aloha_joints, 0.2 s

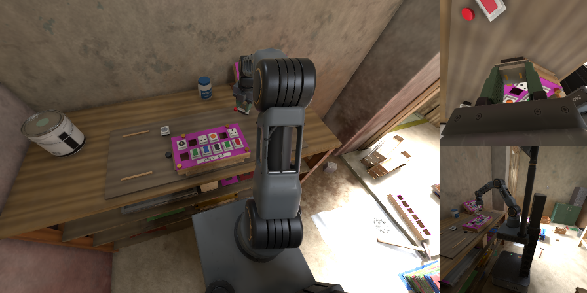R joints 15 32 88 0 60 36, 549 -133 146, 1 0 -100, -78 -63 0, 36. Torso joints 510. Base. Camera 9 145 677, 55 -17 -82, -30 -96 0
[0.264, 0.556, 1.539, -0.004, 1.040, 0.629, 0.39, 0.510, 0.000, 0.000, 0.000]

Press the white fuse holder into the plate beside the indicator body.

[0.146, 0.463, 1.669, 0.003, 1.012, 0.915, 0.00, 0.510, 0.000, 0.000, 0.000]
